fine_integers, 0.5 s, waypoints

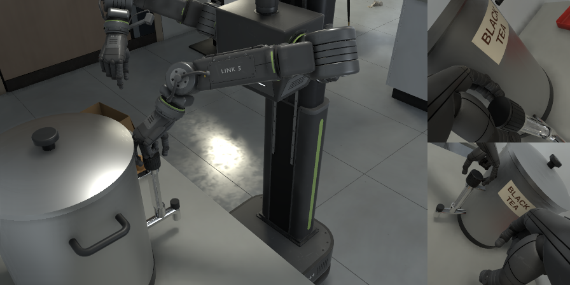R 473 -107 343, 0 0 -100, 75 66 0, 21, tips 13 16 105, 13 63 105, 6 36 62, -8 34 56, -18 32 50. L 556 119 268, -2 0 -100, -95 30 2, 47, tips 13 -10 105, 20 -70 106, 6 -69 106, -8 -34 54, -18 -33 47. Base. Camera 957 815 875, -52 -62 -59, -74 67 -4
47348,-10720,34340,12914,28618,16,2140,1255,1572,10479,1295,6307,10514,561,3637,6210,-817,3392,5558,-1786,3230,5018,55584,11896,26821,18554,-25200,-233,4724,1302,-985,10467,2000,-7004,10586,559,-6934,10562,-815,-3361,5372,-1778,-3331,4712,0,0,0

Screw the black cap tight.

47408,-10686,34300,12912,28614,2,2161,1277,1653,10384,1301,6245,10512,561,3638,6220,-819,3390,5533,-1718,3236,4887,55830,11878,26979,29669,-10413,-40,4164,1280,-1361,10465,2013,-6676,10587,559,-6489,10562,-870,-3372,5459,-1799,-3229,4992,14,47,7
